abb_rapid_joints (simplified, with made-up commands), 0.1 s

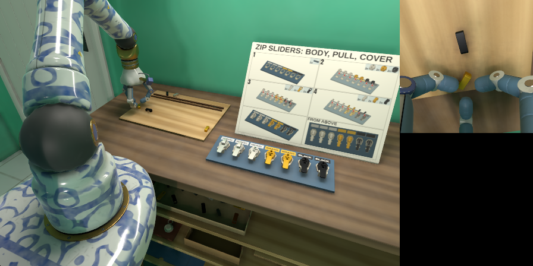R joints -37 49 -18 82 18 52 -123, 555 229 26, 0 0 -100, -72 69 0, 24, tips 0 -20 133, 17 10 133, -18 10 133. Torso joints 516. Base. Camera -166 -344 496, 76 33 -57, 39 -92 -2
MoveAbsJ [-36.6,48.9,-18.3,82.3,17.6,51.6,-123.1], v10, fine, tool0;
g_MoveTo 23.9;
Set_thumb [0.0,-19.7,132.6];
Set_index [17.4,10.2,132.8];
Set_middle [-17.5,9.6,132.5];
Set_torso [516.0];
Set_base [0.0,0.0,0.0];

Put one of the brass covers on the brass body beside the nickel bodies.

MoveAbsJ [-36.3,49.7,-17.9,82.7,17.8,50.2,-123.2], v80, fine, tool0;
Set_thumb [0.0,-19.6,132.6];
Set_index [17.6,10.4,132.9];
Set_middle [-17.7,9.6,132.5];
